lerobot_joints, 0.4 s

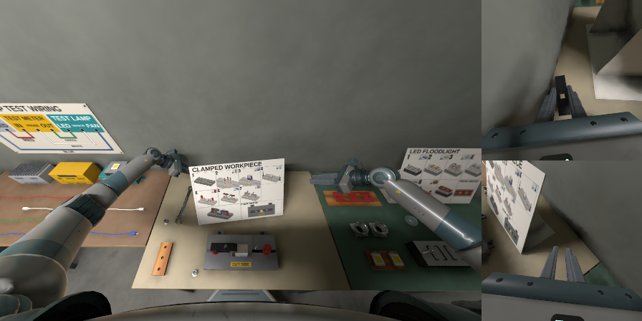R joints 9 60 -21 107 -97 49 -34, 573 -349 166, 45 55 -70, 77 -64 -1, 20. L joints 42 37 -51 62 -81 58 -75, 704 243 60, 21 -67 -71, -95 -30 0, 28. Torso joints 930. Base. Head 0 48. Camera 135 -1 793, 67 0 -75, 0 -100 0
{"right_j1.pos": 9.0, "right_j2.pos": 60.5, "right_j3.pos": -21.0, "right_j4.pos": 107.0, "right_j5.pos": -97.4, "right_j6.pos": 49.1, "right_j7.pos": -33.9, "right_grip.pos": 15, "left_j1.pos": 42.4, "left_j2.pos": 37.2, "left_j3.pos": -51.2, "left_j4.pos": 61.9, "left_j5.pos": -80.5, "left_j6.pos": 58.3, "left_j7.pos": -74.6, "left_grip.pos": 22, "t1.pos": 930.0, "forward.pos": 0.0, "left.pos": 0.0, "turn_left.pos": 0.0, "pan.pos": -0.1, "tilt.pos": 48.0}

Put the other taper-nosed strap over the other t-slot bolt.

{"right_j1.pos": 9.0, "right_j2.pos": 60.4, "right_j3.pos": -21.0, "right_j4.pos": 107.0, "right_j5.pos": -97.4, "right_j6.pos": 49.1, "right_j7.pos": -33.9, "right_grip.pos": 15, "left_j1.pos": 42.0, "left_j2.pos": 46.8, "left_j3.pos": -48.6, "left_j4.pos": 69.5, "left_j5.pos": -76.1, "left_j6.pos": 64.3, "left_j7.pos": -75.4, "left_grip.pos": 0, "t1.pos": 930.1, "forward.pos": 0.2, "left.pos": -0.2, "turn_left.pos": 0.0, "pan.pos": -0.2, "tilt.pos": 48.0}
